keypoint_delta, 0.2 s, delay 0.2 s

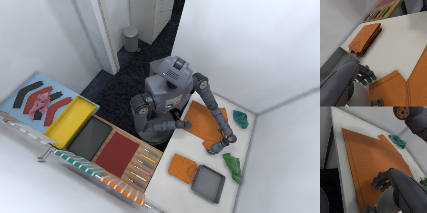R 380 1269 339, 1 100 0, 95 -1 30, 46, tips 15 17 124, 21 78 125, 4 77 125, -12 78 122, -28 80 110. L 609 1268 138, -1 100 0, 80 1 60, 46, tips 15 -16 124, 21 -77 125, 4 -78 125, -12 -78 122, -28 -80 109. Base. Camera 2085, 11 92 38, 99 -12 0

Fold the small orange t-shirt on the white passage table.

R500516501499501500508499502t500500500i500500500m500500500r500500500l500500500 L506516500501502499492499496t499500500i500499500m500500500r500500500l500500500 B500500500
